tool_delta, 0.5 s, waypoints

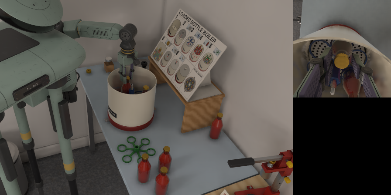R -45 875 1239, 0 100 0, 78 0 62, 36. Base. Camera 1810, 4 63 78, 100 -6 0

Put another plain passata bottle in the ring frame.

R478495430501500499519 B500500500
